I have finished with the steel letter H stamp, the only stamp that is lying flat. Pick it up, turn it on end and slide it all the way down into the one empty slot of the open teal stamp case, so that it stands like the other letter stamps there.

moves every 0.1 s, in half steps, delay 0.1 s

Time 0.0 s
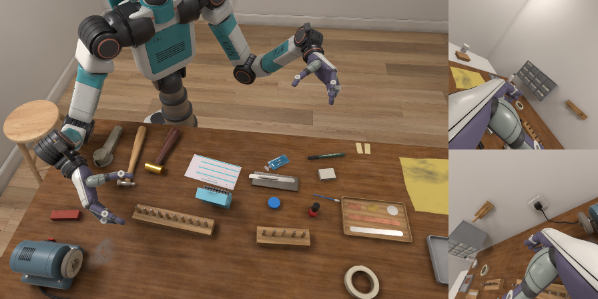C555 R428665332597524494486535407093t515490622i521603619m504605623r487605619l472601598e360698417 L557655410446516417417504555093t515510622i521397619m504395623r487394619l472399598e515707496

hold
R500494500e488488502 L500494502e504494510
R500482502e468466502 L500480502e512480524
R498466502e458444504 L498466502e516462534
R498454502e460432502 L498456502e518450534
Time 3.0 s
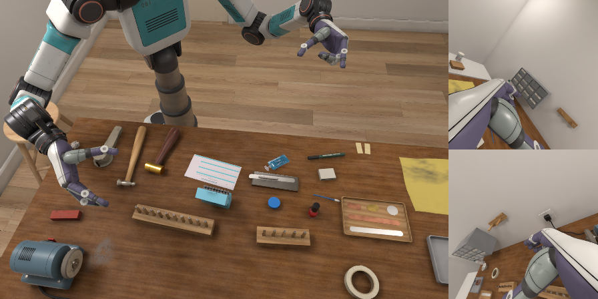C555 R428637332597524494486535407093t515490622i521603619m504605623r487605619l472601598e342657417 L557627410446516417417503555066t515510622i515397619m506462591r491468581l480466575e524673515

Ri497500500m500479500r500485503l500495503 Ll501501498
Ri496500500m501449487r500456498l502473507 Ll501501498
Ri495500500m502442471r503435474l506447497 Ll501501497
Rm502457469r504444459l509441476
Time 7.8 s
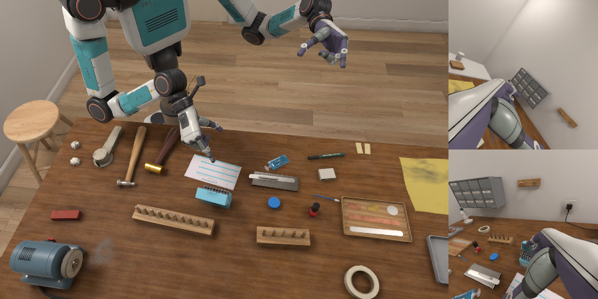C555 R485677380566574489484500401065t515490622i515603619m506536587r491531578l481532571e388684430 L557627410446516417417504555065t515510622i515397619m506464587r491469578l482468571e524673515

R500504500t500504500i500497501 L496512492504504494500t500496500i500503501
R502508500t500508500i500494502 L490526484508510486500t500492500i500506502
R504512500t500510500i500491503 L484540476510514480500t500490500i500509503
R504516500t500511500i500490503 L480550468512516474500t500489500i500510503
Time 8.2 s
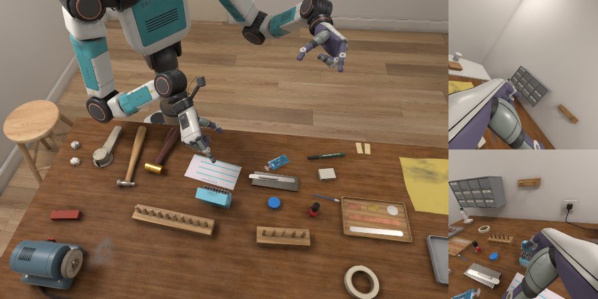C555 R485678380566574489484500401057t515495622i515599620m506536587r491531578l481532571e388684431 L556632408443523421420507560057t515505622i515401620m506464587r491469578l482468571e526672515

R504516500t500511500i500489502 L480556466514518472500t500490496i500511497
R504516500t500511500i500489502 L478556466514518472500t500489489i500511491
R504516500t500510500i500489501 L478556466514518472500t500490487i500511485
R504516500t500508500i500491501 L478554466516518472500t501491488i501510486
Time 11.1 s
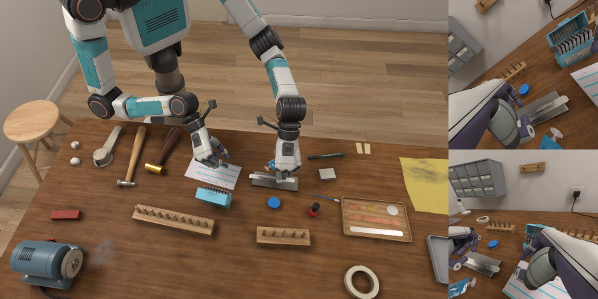C555 R491699379566574489484500401002t515533622i516563622m506536587r491531578l482532571e387685436 L532709372495600500505500600004t517469604i518436605m506464587r492468578l482468570e529663477

hold
hold
R498498502 L498498502
hold
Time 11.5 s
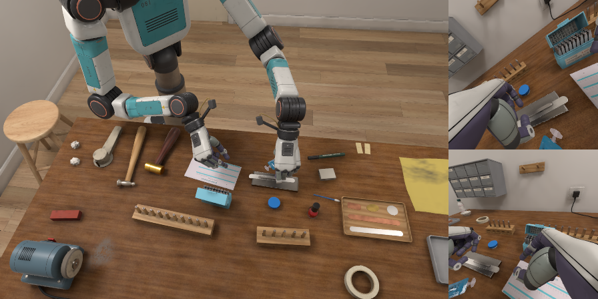C555 R490699379566574489484500401002t515533622i516563622m506536587r491531578l482532571e387685436 L532709372495600500505500600004t517469604i518436605m506464587r492468578l482468570e529663477

R500498502
hold
hold
L498502502
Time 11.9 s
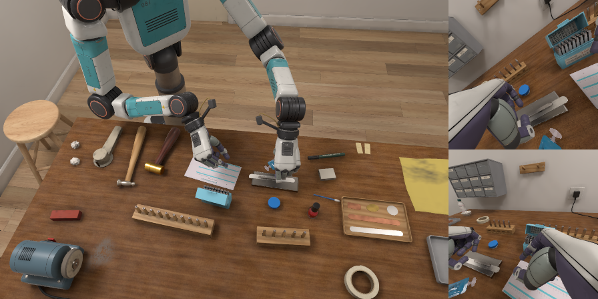C555 R491699379566574489484500401002t515533622i516563622m506536587r491531578l482532571e387685436 L532709372494600500505500600004t517469604i518436605m506464587r492468578l482468570e529663477

R498500500 L494504500
L492506500
L492508500
L492508500500502500500
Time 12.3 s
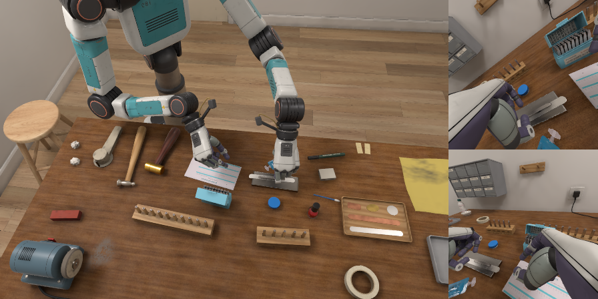C555 R491699379566574489484500401002t515533622i516563622m506536587r491531578l482532571e387685436 L531710372495600500505500600004t517469604i518436605m506464587r492468578l482468570e529664477

L492508500
L492508500
L492508500
L492506500
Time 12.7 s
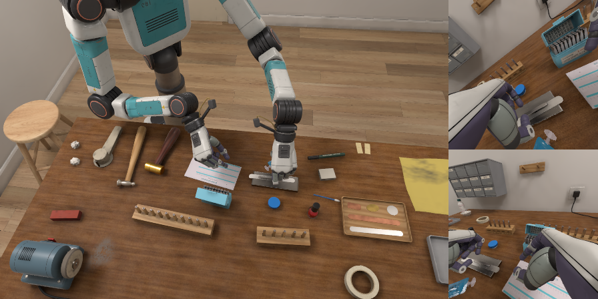C555 R490699379566574489484500401002t515533622i516563622m506536587r491531578l482532571e387685436 L529712372495600500505500600004t517469604i518436605m506464587r492468578l482468570e528664477

L492506502
L492508502
L492508500
L492506502500502500500
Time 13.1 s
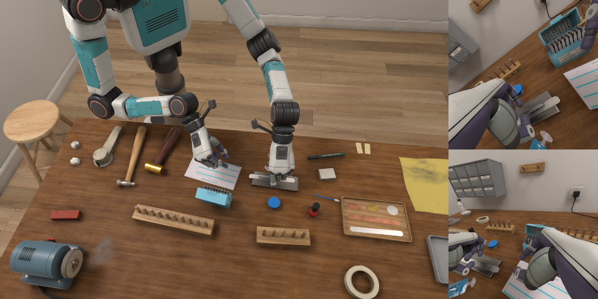C555 R491699379566574489484500401002t515533622i516563622m506536587r491531578l482532571e387685436 L528714372494600500505500600004t517469604i518436605m506464587r492468578l482468570e527665477

L492506502
L496510500
L496510498
L496508498
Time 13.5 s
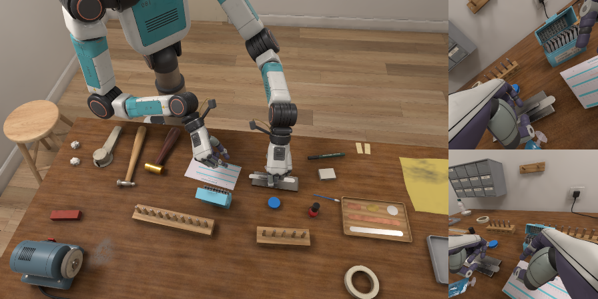C555 R490699379566574489484500401002t515533622i516563622m506536587r491531578l482532571e387685436 L526716372494600500506500600004t517469604i518436605m506464587r492468578l482468570e526666477

L498510500
L500510500
R500498502 L502510502
R500498502 L500510502
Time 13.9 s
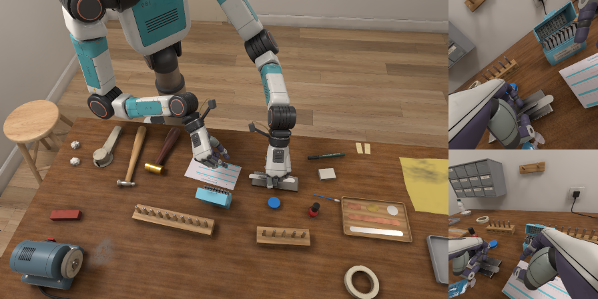C555 R490699379566574489484500401002t515533622i516563622m506536587r491531578l482532571e387685436 L526718372494600500506500600004t517469604i518436605m506464587r492468578l482468570e525666477

L500512502
L500500500500500500500
L500498502i499499501
hold
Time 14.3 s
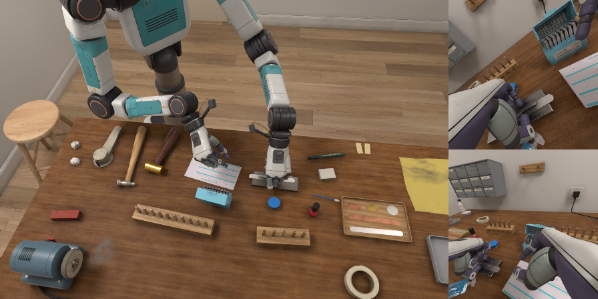C555 R490699379566574489484500401002t515533622i516563622m506536587r491531578l482532571e387685436 L526719372494600500506500600004t517469604i518436604m506464587r492468578l482468570e525666477

hold
hold
hold
hold
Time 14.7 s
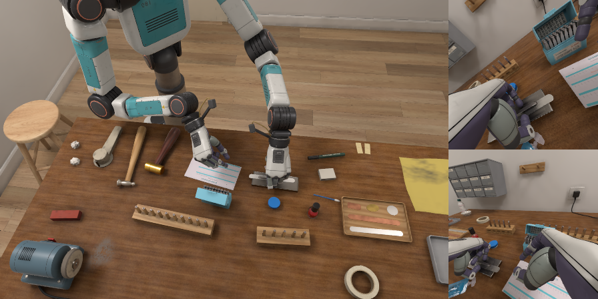C555 R491699379566574489484500401002t515533622i516563622m506536587r491531578l482532571e387685436 L526719372494600500506500600004t517469604i518436605m506464587r492468578l482468570e525666477

hold
L500498502
Lt500498500i500501500
Lt500495500i501505499
hold
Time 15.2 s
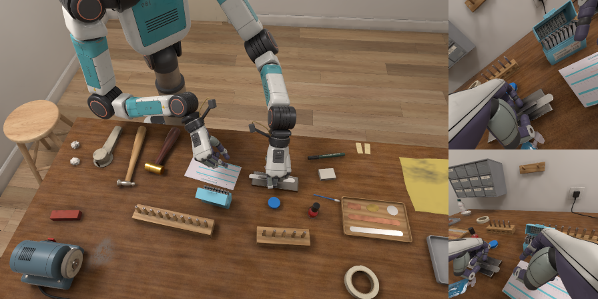C555 R491699379566574489484500401002t515533622i516563622m506536587r491531578l482532571e387685436 L526719372494600500506500600003t517468604i518436605m506464587r492468578l482468570e525666477

Li501505499
Lt500498500i500504499
R500500500 L500498500t500502499i500501499
R502500500 L502498500t500499498i500503498m500501497r500501497l501500498
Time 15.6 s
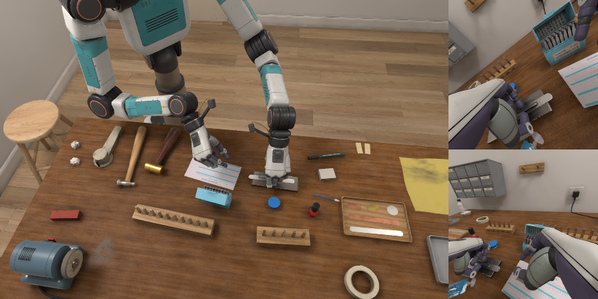C555 R490699379566574489484500401002t515533622i516563622m506536587r491531578l482532571e387685436 L526719372494600500507500600000t517464604i519441604m506464587r492468578l482468570e525666477

Lt500501500i500501500m500500499r500501500l500499501
L500500502t500497501i500504500m500500501
Lt500496501i500503500m500500502
Li500500501m500500501
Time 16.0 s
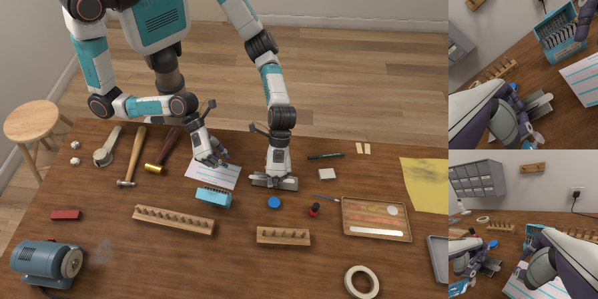C555 R491699379566574489484500401002t515533622i516563622m506536587r491531578l482532571e387685436 L526719372494600500506500600000t517464603i519444603m506464586r492469578l482468570e525666477

R498498500 L498500500t500499499i500501499r500500499l501500500
Lt501497497i501504497m500501496r500501496l501501497
Lm500502496
Li501504498m500502496r500501496l502501496
Lt500497499m500502496r500501496l502501496
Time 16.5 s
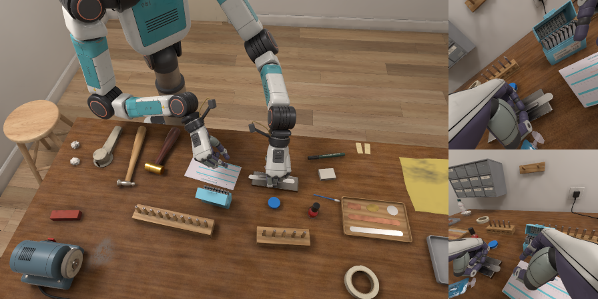C555 R490699379566574489484500401002t515533622i516563622m506536587r491531578l482532571e387685436 L526719372494600500506500600000t518462603i520445602m506465584r492470576l482468568e525666477

Lm500502496r500501496
Lm500501496r500501496l501501496
L500500500m500501496r500501496l501500497
Lm500501496r500501496l501500497
L494498502
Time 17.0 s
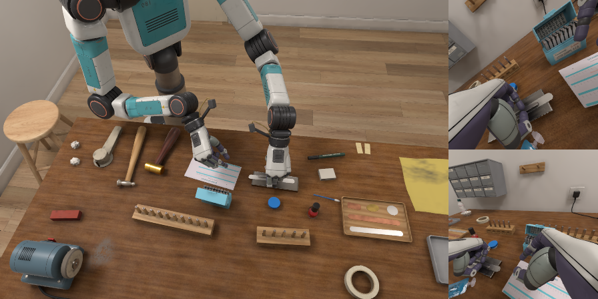C555 R490699379566574489484500401002t515533622i516563622m506536587r491531578l482532571e387685436 L526718372494600500506500600000t518462604i520445603m507467579r492471571l483470562e525666477

L486496502m500500497r500500496l500500498
L472496504t500496498m500500497
L456498506500498500500
L450498506
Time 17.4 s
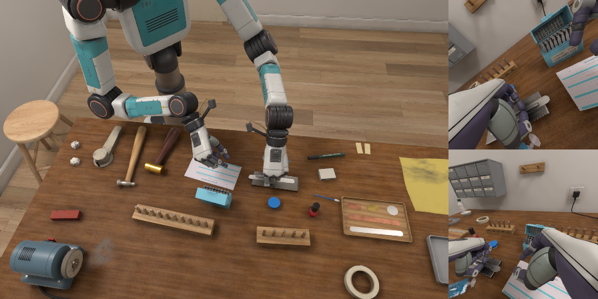C555 R490699379566574489484500401002t515533622i516563622m506536587r491531578l482532571e387685436 L523718372494600500506500600000t517462604i520446602m507468575r492472568l483470560e524667478

L452500508t501496498i500503499m500500499r499499498
L466502506
L484504502t501497498r500500498
L494504500502500500500t500499499i500501499r500501500
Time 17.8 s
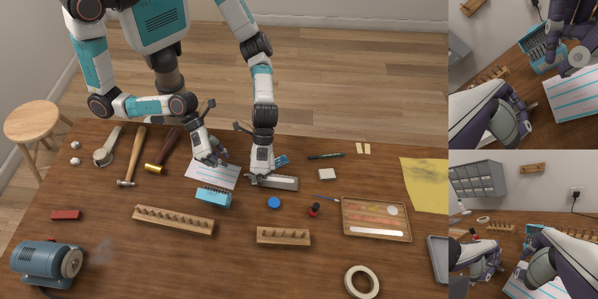C555 R490699379566574489484500401002t515533622i516563622m506536587r491531578l482532571e387685436 L514718374495600500505501600000t517462604i520446603m507468573r492471567l483469559e521670480

L496504500t499500500i500499500m500500501
Lt500501500
Lt500502500i500498501
Lt500502501
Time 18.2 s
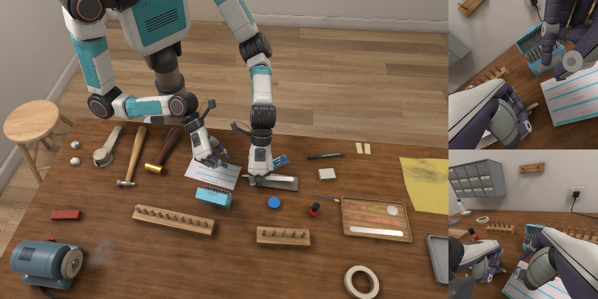C555 R490699379566574489484500401002t515533622i516563622m506536587r491531578l482532571e387685436 L512718374495600501505500600000t517462604i520445602m507468574r492472567l483470559e520670479

Lt500504501i500496502
L502500502t500507501i499491502m500499503r500499503l500500502
Lt500508501i499491502m500498508r500498505l500501505
Lt500507501i499495501m500497509r500499505l500499508
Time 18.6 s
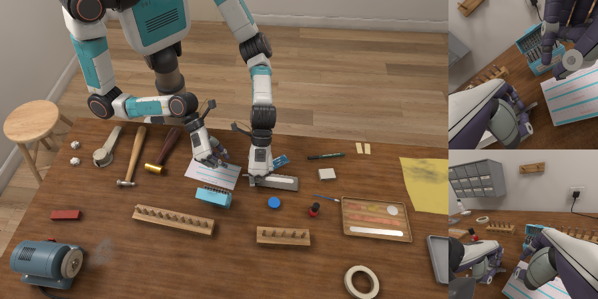C555 R490699379566574489484500401002t515533622i516563622m506536587r491531578l482532571e387685436 L513719374495600501505500600000t517466604i520441604m507468574r492472568l483470559e521670479

L500494500t500500499i499500500m500497508r500500505
L500474496498500500500t500497498m500498506r499499503
L502452486496500502500t500496499m500499503r499499503l500499502
L508444456492500508500m500499502l500499502
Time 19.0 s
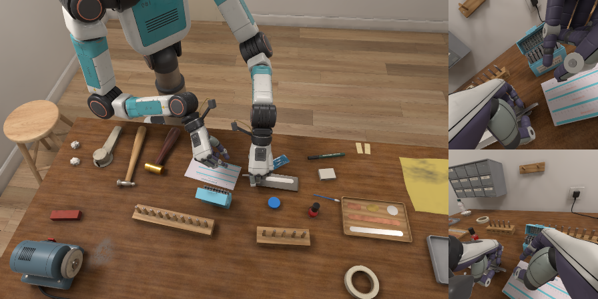C555 R490699379566574489484500401002t515533622i516563622m506536587r491531578l482532571e387685436 L513716373494600500505500600005t517470604i518437604m507464584r492471575l483469567e521670479

L512444426486502516500r500499502l500499502
L514448410482502520500l500499502
L516452408480502518500l500499502
L514460416482502516500
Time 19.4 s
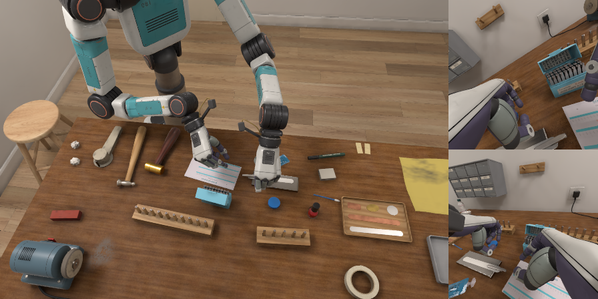C555 R490699379566574489484500401002t515533622i516563622m506536587r491531578l482532571e387685436 L515705359484598491506510599002t517468604i518437604m507464586r491469577l482468569e522664469

L512466424484502516500l500500502
L510472440486502512500
L508478456490500508500
R500498502 L504486478
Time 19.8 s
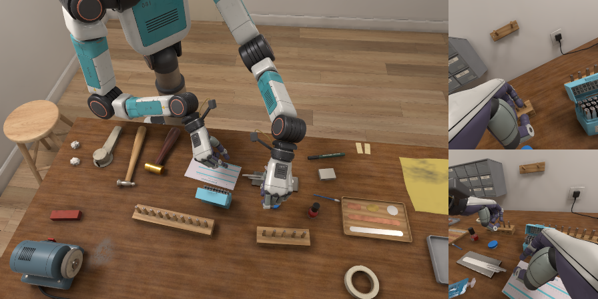C555 R490699379566574489484500401002t515533622i516563622m506536587r491531578l482532571e387685436 L517697342473594480506522597002t517467604i518437604m507464586r492469578l482468570e519656454

L500496492498500502500
L502500500
hold
hold
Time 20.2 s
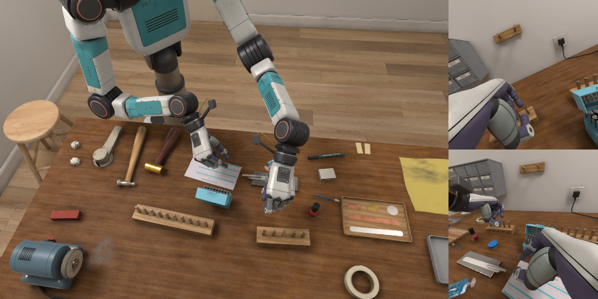C555 R491699379566574489484500401002t515533622i516563622m506536587r491531578l482532571e387685436 L518695339470593478505525597002t517467604i518437604m507464586r492469578l482468570e518653451

L500500502
R500502500
R508512498 L498500500
R520522496
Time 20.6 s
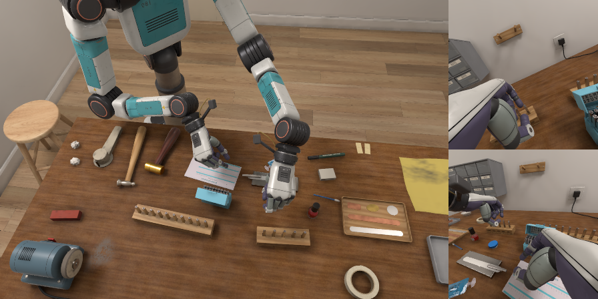C555 R491700379566574489484500401002t515533622i516563622m506536587r491531578l482532571e388685436 L518695339471593478505525597002t517467604i518437604m507464586r492469578l482468570e518653451

R530534492
R536540490e524498478
R540544490500498500500e522494462
R538544488e526496470
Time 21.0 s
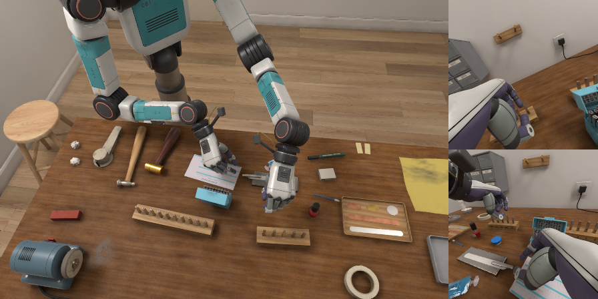C555 R498707377566574489484500401002t515533622i516563622m506536587r491531578l482532571e392685434 L518695339471593478505525597002t517467604i518437604m507464586r492469578l482468570e518653451

R534536492e524496476
R528526496e520494474
R516516496e512496480
R508508498
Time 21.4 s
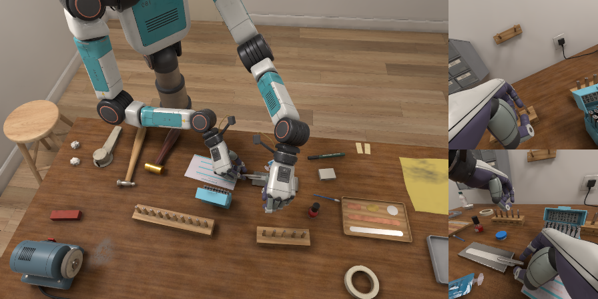C555 R505715375566574490485500401002t515533622i516563622m506536587r491531578l482532571e397684428 L518695339471593478505525597002t517467604i518437604m507464586r492469578l482468570e518653451

hold
hold
Rt500502500i500504501
Rt500506500i500501500
hold
